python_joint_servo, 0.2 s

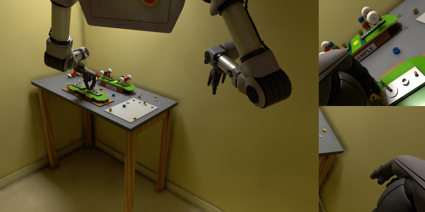R joints -36 30 139 9 -65 24, 306 -329 1006, 0 0 -100, 100 0 0, 96, tips 15 -12 123, 26 105 124, 5 106 125, -16 106 122, -40 102 103. L joints 13 18 72 42 -58 -43, 524 363 848, -1 1 -100, -87 49 1, 11, tips 14 -33 125, 21 -58 126, 5 -59 125, -12 -43 56, -28 -40 51. Torso joints 764. Base. Camera -693 -130 1348, 90 4 -43, 9 -99 8
right.servo_j([-0.622, 0.517, 2.429, 0.165, -1.130, 0.427])
right.gripper.move(0.096)
right.move_thumb(0.015, -0.012, 0.123)
right.move_index(0.026, 0.105, 0.124)
right.move_middle(0.005, 0.106, 0.125)
right.move_ring(-0.016, 0.106, 0.122)
right.move_little(-0.040, 0.102, 0.103)
left.servo_j([0.235, 0.321, 1.264, 0.726, -1.011, -0.743])
left.gripper.move(0.011)
left.move_thumb(0.014, -0.033, 0.125)
left.move_index(0.021, -0.058, 0.126)
left.move_middle(0.005, -0.059, 0.125)
left.move_ring(-0.012, -0.043, 0.056)
left.move_little(-0.028, -0.040, 0.051)
torso.move(0.764)
base.move(0.000, 0.000, 0.000)

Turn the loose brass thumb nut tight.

right.servo_j([-0.621, 0.515, 2.429, 0.164, -1.129, 0.425])
left.servo_j([0.150, 0.209, 1.345, 0.245, -0.859, -0.071])
left.gripper.move(0.019)
left.move_thumb(0.014, -0.030, 0.124)
left.move_index(0.022, -0.064, 0.125)
left.move_middle(0.005, -0.064, 0.125)
left.move_ring(-0.012, -0.041, 0.060)
left.move_little(-0.028, -0.039, 0.054)
